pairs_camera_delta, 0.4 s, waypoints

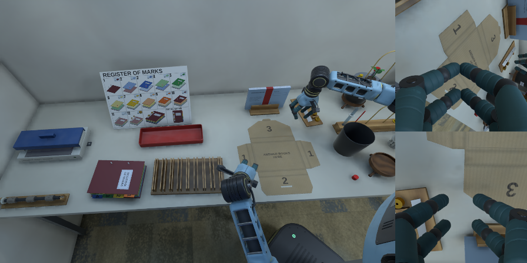R 487 -85 1016, 3 59 81, -100 8 -2, 27, tips 18 -22 131, 19 22 131, -19 22 131, -19 -22 131. L 188 147 800, 37 -6 93, 34 -92 -20, 0, tips 19 5 130, 19 -8 130, -19 -7 130, -19 6 130. Base. Camera 909, -3 -58 -81

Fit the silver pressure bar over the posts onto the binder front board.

R: position x=+122 y=-86 z=+67 rotation rx=+0.2 ry=+0.6 rz=+0.6 grip=+1 thumb thumb_x=+0 thumb_y=+0 thumb_z=+0 index index_x=+0 index_y=+0 index_z=+0 middle middle_x=+0 middle_y=-1 middle_z=+0 ring ring_x=+0 ring_y=+1 ring_z=+0 | L: position x=+0 y=+0 z=+0 thumb thumb_x=+0 thumb_y=-1 thumb_z=-1 index index_x=+0 index_y=+3 index_z=-1 middle middle_x=+0 middle_y=+4 middle_z=-1 ring ring_x=+0 ring_y=-3 ring_z=-1 | base forward=+0 left=+0 turn_left=+0.0
